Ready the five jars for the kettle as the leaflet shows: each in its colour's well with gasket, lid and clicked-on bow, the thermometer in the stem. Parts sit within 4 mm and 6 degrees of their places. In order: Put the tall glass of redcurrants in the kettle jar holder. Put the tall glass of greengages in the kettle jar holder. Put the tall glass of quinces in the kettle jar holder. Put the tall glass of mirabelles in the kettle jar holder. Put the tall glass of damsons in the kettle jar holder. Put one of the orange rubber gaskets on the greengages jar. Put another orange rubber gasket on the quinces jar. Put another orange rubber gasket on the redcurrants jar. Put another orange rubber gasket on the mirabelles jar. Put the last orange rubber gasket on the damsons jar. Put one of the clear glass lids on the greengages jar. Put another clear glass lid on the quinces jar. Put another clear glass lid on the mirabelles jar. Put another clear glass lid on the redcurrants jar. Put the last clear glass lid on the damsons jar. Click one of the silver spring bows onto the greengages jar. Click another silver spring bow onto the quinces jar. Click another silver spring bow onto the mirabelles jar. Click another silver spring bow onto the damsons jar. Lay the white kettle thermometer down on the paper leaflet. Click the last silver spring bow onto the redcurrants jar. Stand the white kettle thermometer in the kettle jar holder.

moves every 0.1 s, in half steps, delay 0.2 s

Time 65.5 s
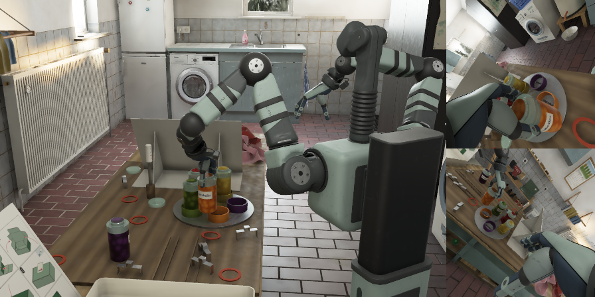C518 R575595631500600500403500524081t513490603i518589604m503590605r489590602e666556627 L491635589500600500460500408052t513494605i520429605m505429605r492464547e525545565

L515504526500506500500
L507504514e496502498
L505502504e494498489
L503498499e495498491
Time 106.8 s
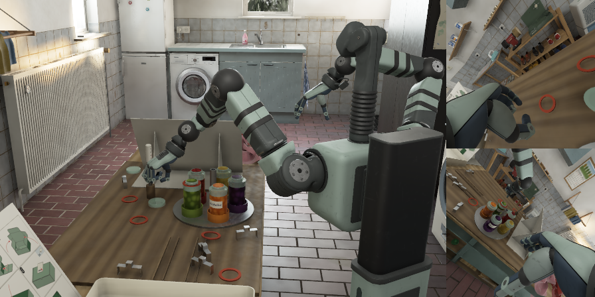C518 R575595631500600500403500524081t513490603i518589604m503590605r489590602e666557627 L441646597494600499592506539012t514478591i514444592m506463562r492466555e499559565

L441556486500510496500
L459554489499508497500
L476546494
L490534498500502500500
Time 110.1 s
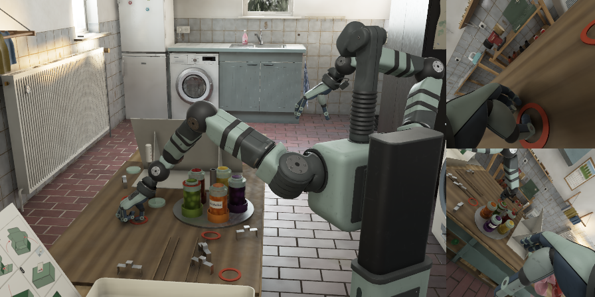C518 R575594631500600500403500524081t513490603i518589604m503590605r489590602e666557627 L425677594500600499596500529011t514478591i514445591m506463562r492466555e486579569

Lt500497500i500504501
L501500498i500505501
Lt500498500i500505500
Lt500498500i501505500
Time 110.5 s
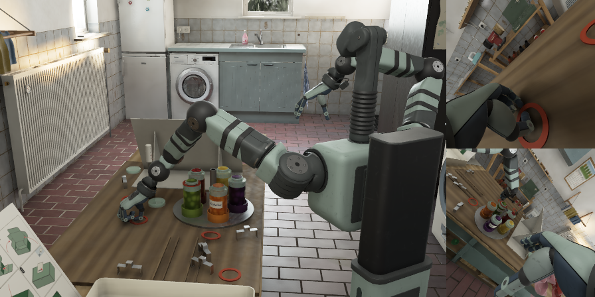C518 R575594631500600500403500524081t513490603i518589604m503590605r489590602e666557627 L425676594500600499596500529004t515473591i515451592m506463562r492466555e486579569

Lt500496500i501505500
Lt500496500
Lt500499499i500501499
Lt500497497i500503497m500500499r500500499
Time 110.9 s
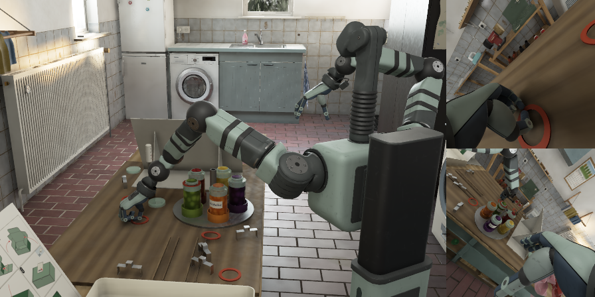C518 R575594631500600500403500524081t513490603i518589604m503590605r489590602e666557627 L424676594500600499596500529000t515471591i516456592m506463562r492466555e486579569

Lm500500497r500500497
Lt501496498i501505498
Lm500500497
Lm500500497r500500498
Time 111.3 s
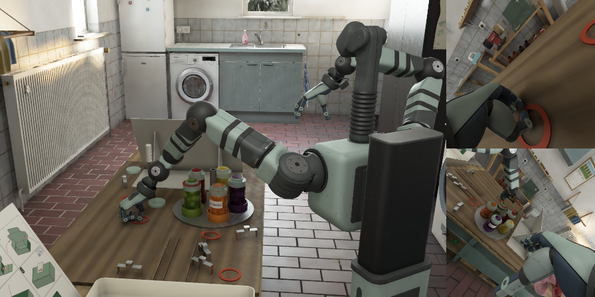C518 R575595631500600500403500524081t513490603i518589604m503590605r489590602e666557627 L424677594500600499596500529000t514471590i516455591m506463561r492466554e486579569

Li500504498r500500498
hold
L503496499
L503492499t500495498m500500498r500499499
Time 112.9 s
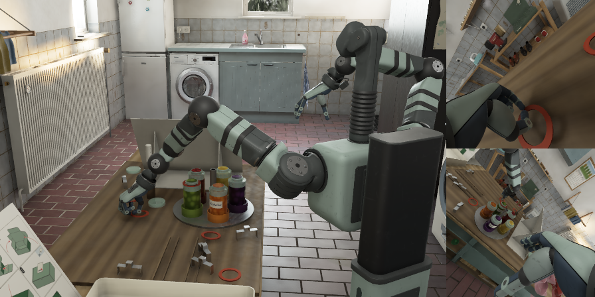C518 R575594631500600500403500524081t513490603i518589604m503590605r489590602e666557627 L425670594500600499596500529000t515471591i516456592m506462553r492463547e487575567

L506452500500504500500
L512436503500506500500
L522422509501510503500
L534414517501514503500
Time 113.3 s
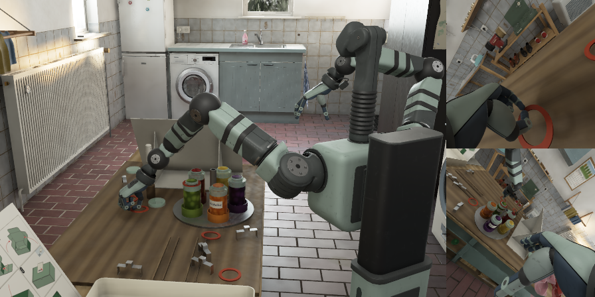C518 R575594631500600500403500524081t513490603i518589604m503590605r489590602e666557627 L425663594500600499596500527000t515471591i516456592m506462553r492463547e490569565

L548414526501516503500
L557422535503520503500
L565434540503522503500e538460481
L573442543501522503500
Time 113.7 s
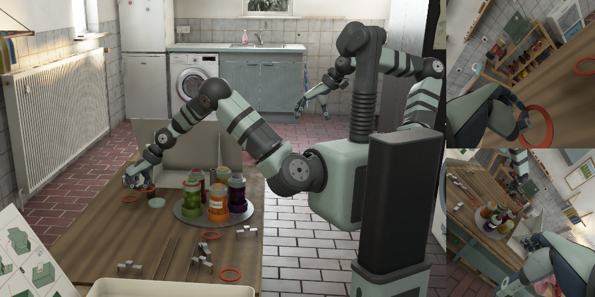C518 R575594631500600500403500524081t513490603i518589604m503590605r489590602e666557627 L433645599498600501599502516000t515471591i516456592m506462553r492463547e499557559

L577452545502524501500
L579458548504524502500
L581464549504524502500
L583468550504524502500
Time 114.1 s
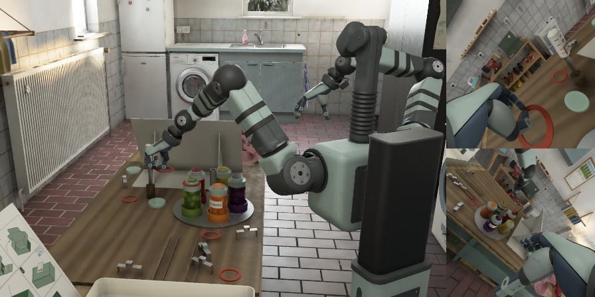C518 R575594631500600500403500524081t513490603i518589604m503590605r489590602e666557627 L449633609497600503600503499000t515471591i516456592m506462553r492463547e508550556

L582474552504524502500
L582478552504526502500
L584484553504526502500
L585492551504526502500
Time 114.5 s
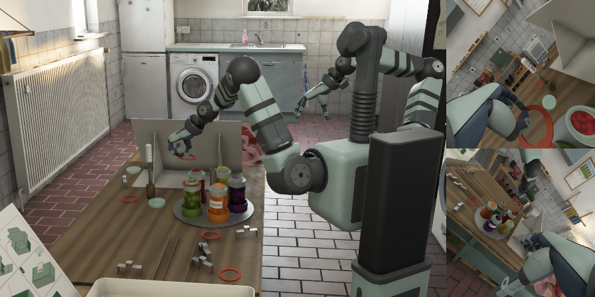C518 R575594631500600500403500524081t513490603i518589604m503590605r489590602e666557627 L467627621496600507598505480000t515471591i516456592m506462553r492463547e517545557

L583506550506526502500
L578522548504524500500
L560540538504518500500
L539550525502514501500
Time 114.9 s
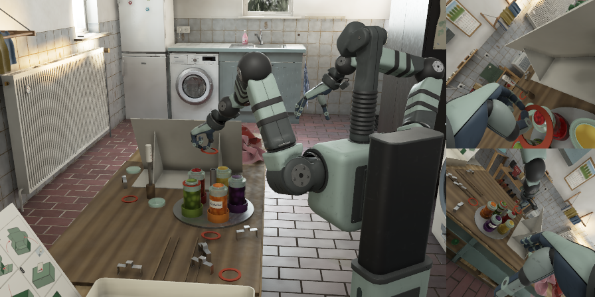C518 R575594631500600500403500524081t513490603i518589604m503590605r489590602e666557627 L485627633496599511592508461000t515471591i516456592m506462553r492463547e522545561

L521546513502508501500
L507536503503504499500
L503522497
L500512496
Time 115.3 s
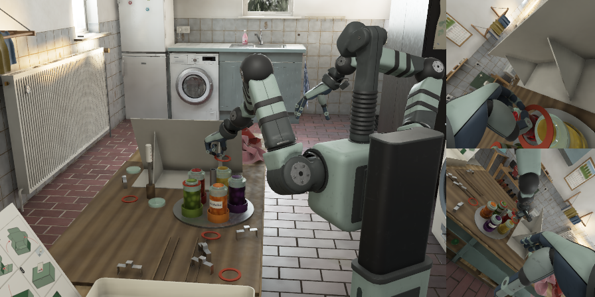C518 R575595631500600500403500524081t513490603i518589604m503590605r489590602e666557627 L493637638497599512588509454000t515471591i516456592m506462553r492463547e522547567

hold
L501500498
hold
hold
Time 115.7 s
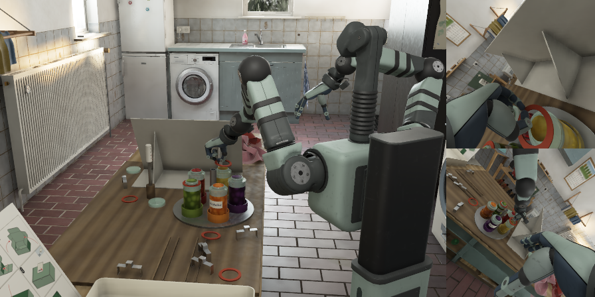C518 R575594631500600500403500524081t513490603i518589604m503590605r489590602e666557627 L493639638497599513588509453000t515471591i516456592m506462553r492463547e522548568

hold
hold
L499500497
L497500497
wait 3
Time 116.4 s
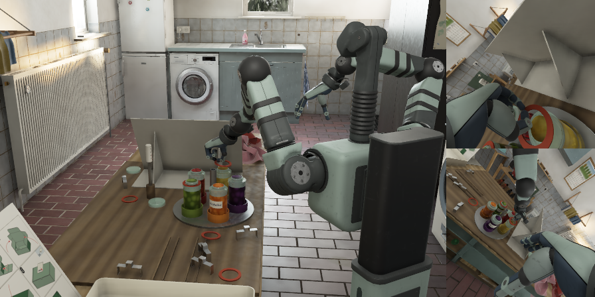C518 R575595631500600500403500524081t513490603i518589604m503590605r489590602e666557627 L492639638497599513588509453000t515471591i516456592m506462553r492463547e521548568

Li501507495
hold
hold
L501504498
L503512499
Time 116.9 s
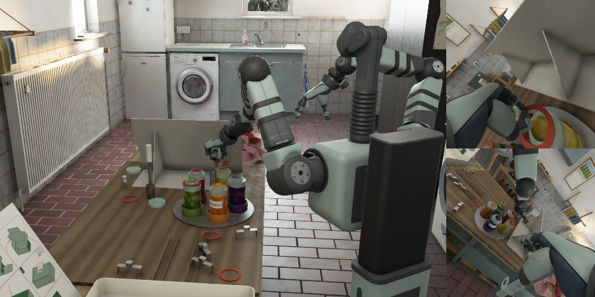C518 R575595631500600500403500524081t513490603i518589604m503590605r489590602e666557627 L492639638497599513588509453000t515471592i516456592m506462553r492463547e521548568

L503516499
L501518498501500498500
L501514498
L501508498
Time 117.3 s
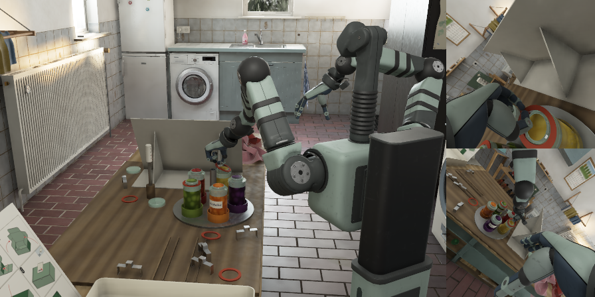C518 R575595631500600500403500524081t513490603i518589604m503590605r489590602e666557627 L493643638498599513588508453000t515471592i516457591m506462553r492463547e521549570

L499504497
L498502499
hold
hold
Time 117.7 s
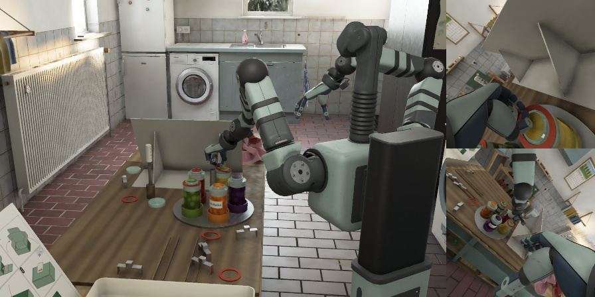C518 R575594631500600500403500524081t513490603i518589604m503590605r489590602e666557627 L493644638498599513588508453000t515471592i516457592m506462553r492463547e520550571

hold
Lt500496498i501503498
Lt500499500i500501500
Lt500501500i500499500
hold
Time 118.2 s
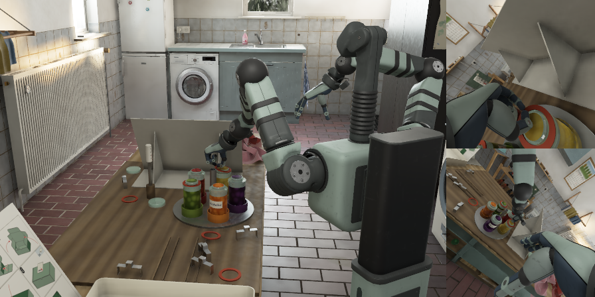C518 R575594631500600500403500524081t513490603i518589604m503590605r489590602e666557627 L492644639498599513588508453000t515471592i516456592m506462553r492463547e520550571

Lt500502500i500498500
Lt500503499i499494500m500501503r500501503
Lt500506499i499491500m500501506r500501504
Lt499507499i498490500m500502506r500501504
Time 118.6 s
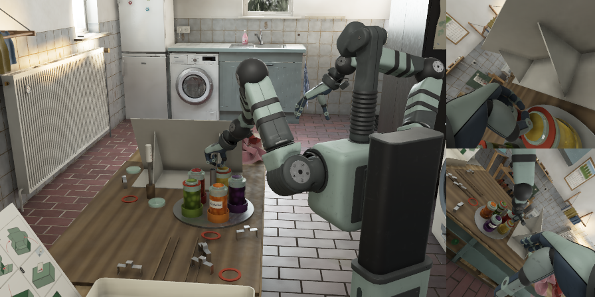C518 R575594631500600500403500524081t513490603i518589604m503590605r489590602e666557627 L492644639498599513588508453002t515473592i516454592m506462554r492464548e520550571

Lt499504500i499493500m499501506r500501504
Lt499501500r500501504
L501494498t500499500
L501484498r500501502
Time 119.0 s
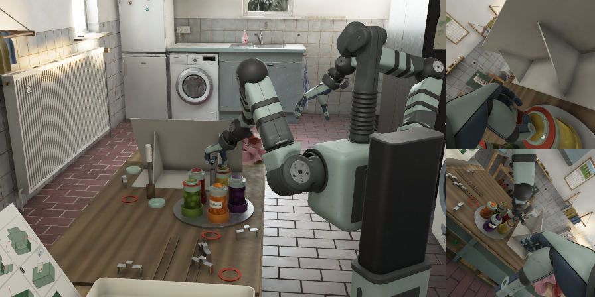C518 R575595631500600500403500524081t513490603i518589604m503590605r489590602e666557627 L492644639498599513588508453012t514478591i514444592m505464561r492465553e520550571

L492472494500504500500
L475462487498512499500m500499501
L450460479496518500500r500500501e456494445
L425468471496522500500
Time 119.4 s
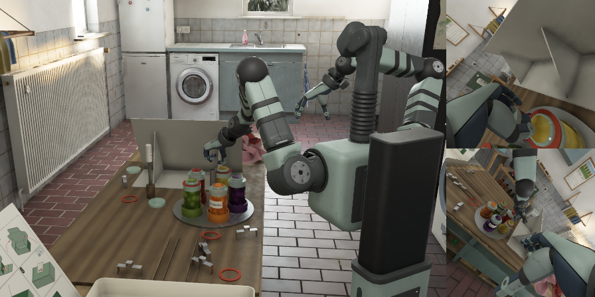C518 R575595631500600500403500524081t513490603i518589604m503590605r489590602e666557627 L490639638499599512586507450011t514478591i514444592m505464562r492466555e519548566

L409480464496524500500
L405488462496524500500
L404490464496524500500
L405494462496524500500
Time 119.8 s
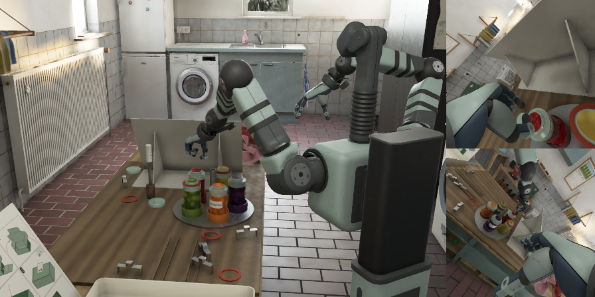C518 R575595631500600500403500524081t513490603i518589604m503590605r489590602e666557627 L472634631501600509576505435012t514478591i514444592m505463562r492466556e506550552

L405496462497522503500
L405498462497522503500
L405500462495522502500
L407502463495522502500
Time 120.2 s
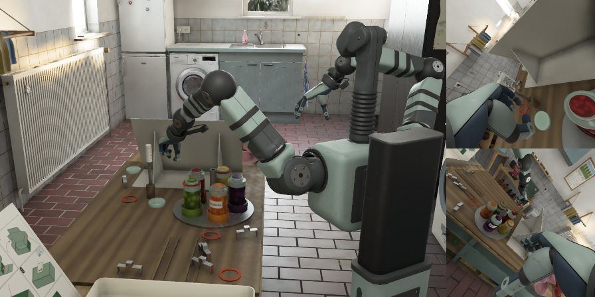C518 R575594631500600500403500524081t513490603i518589604m503590605r489590602e666557627 L450634623501600506564503423012t514478591i514444592m505463562r492466556e496556543

L407502463497522501500
L407502463497522501500
L410504462497522503500
L411506465497520503500
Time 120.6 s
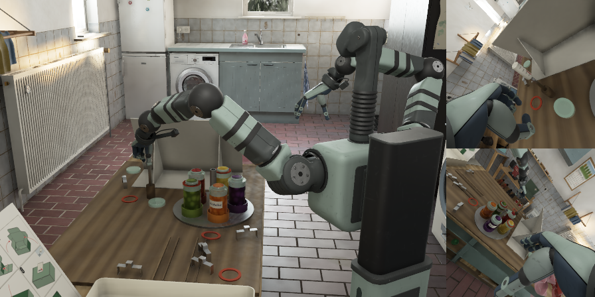C518 R575594631500600500403500524081t513490603i518589604m503590605r489590602e666557627 L429635615502600502549501413012t514478591i514444592m505463562r492466556e487564542

L420508469497518503500
L435510475497516503500
L454510481498514504500
L473512487499508502500
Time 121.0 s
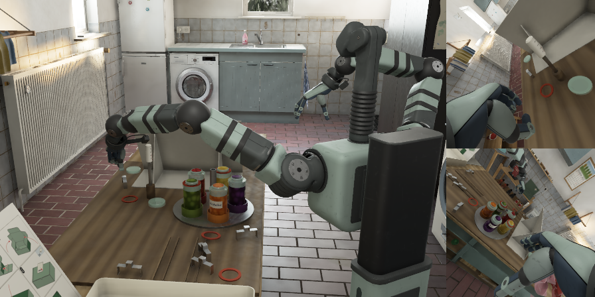C518 R575594631500600500403500524081t513490603i518589604m503590605r489590602e666557627 L411637608501600499536499407012t514478591i514444592m505463562r492466556e480577547

L488508493500504500500
hold
hold
hold
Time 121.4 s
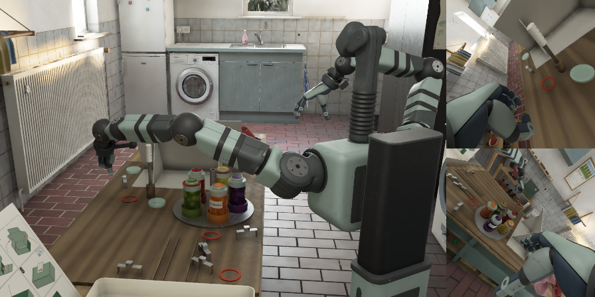C518 R575594631500600500403500524081t513490603i518589604m503590605r489590602e666557627 L407639606500600499532498405012t514478591i514444592m505463562r492466556e477583549

hold
hold
L506496500
hold
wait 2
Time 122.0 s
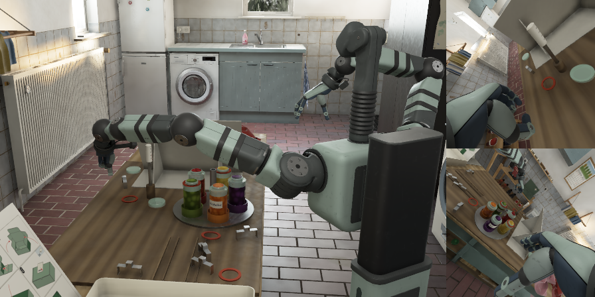C518 R575594631500600500403500524081t513490603i518589604m503590605r489590602e666557627 L407639606500600499532499405012t514478591i514444592m505463562r492466556e477583549

B503498500
B513492498
B526484496
L504500510499500502500 B537477495
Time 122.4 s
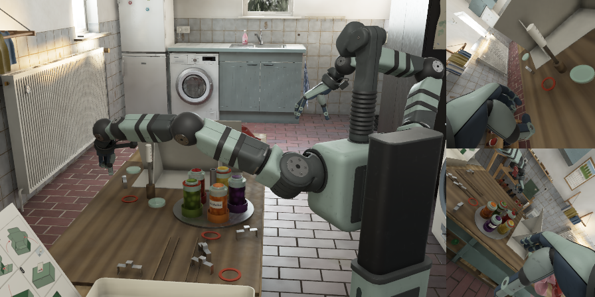C518 R575594631501600501403500524081t513490603i518589604m503590605r489590602e667557629 L407639607500600499532499405012t514478591i514444592m505463562r492466556e478583552

B543473494
B543472494
B538475495
B529482496
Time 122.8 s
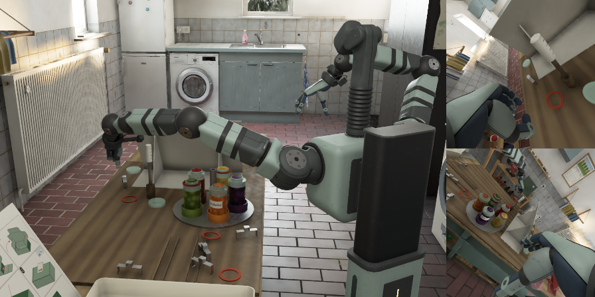C518 R579595653500600500403500526081t513490603i518589604m503590605r489590602e670557649 L411639631500600499530499405012t514478591i514444592m505463562r492466556e480582575

B516490498
L502496490
hold
hold
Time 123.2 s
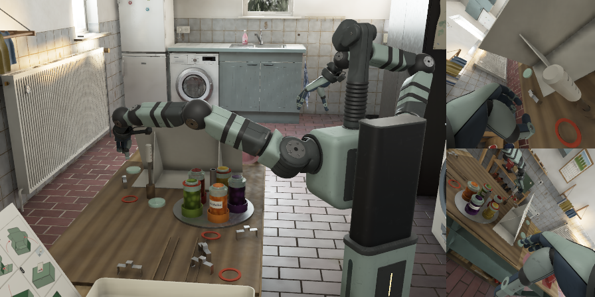C518 R581595666500600500404500526081t513490603i518589604m503590605r489590602e673556658 L413639646500600498529499404012t514478591i514444592m505463562r492466556e482582584

hold
hold
hold
hold
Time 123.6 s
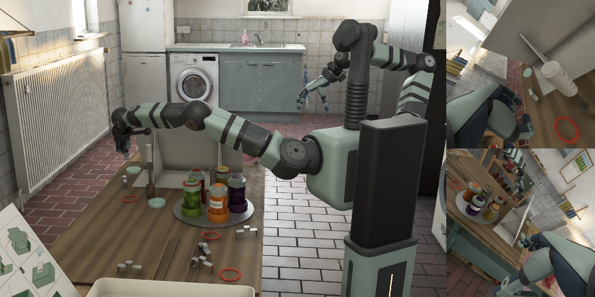C518 R581594664501600500404500526081t513490603i518589604m503590605r489590602e672557658 L413639644500600499529499404012t514478591i514444592m505463562r492466556e481582585

hold
hold
hold
L503502499
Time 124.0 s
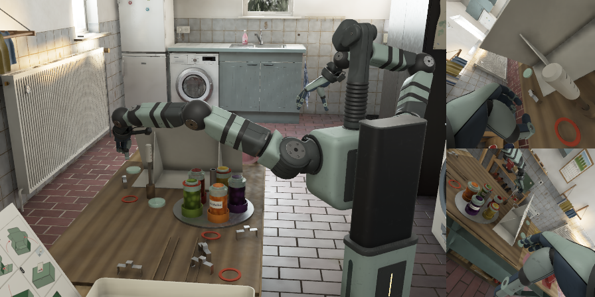C518 R581594664500600500404500526081t513490603i518589604m503590605r489590602e672557658 L413639644500600499529499404012t514478591i514444592m505463562r492466556e481582585

L503508499
L503526497
L502548496
L501568498
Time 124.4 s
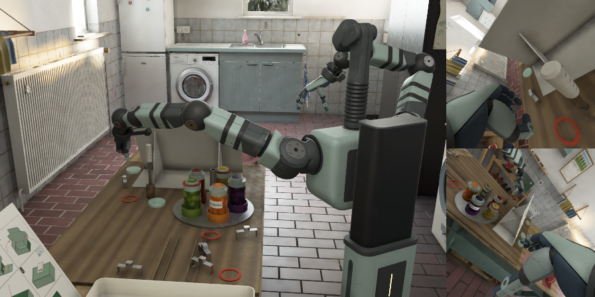C518 R581595664500600500404500526081t513490603i518589604m503590605r489590602e672557658 L413641644500600499530499404012t514478591i514444592m505463562r492466556e481583585

L501578498
L501574498
L503560497
L503542497
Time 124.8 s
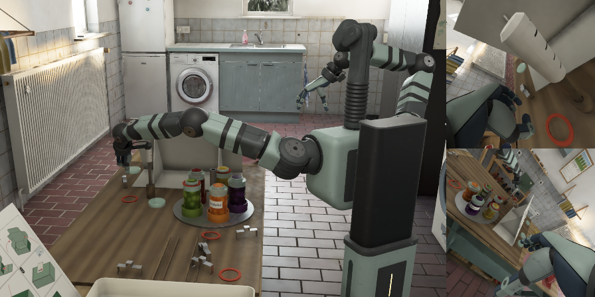C518 R581594664500600500404500526081t513490603i518589604m503590605r489590602e672557658 L412657644500600499529499404012t514478591i514444592m505463562r492466556e478591585

L503528499
L504516500
L504508500
L503502499
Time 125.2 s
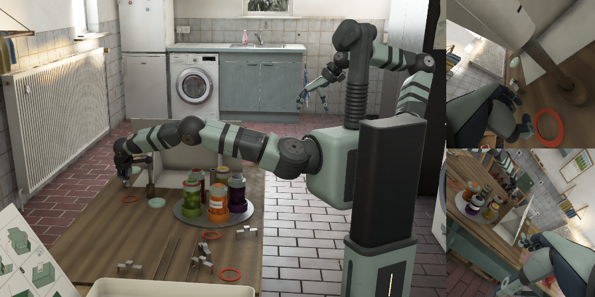C518 R581594664500600500404500526081t513490603i518589604m503590605r489590602e672557658 L412666644500600499530499404012t514478591i514444592m505463562r492466556e478595586

hold
hold
hold
hold
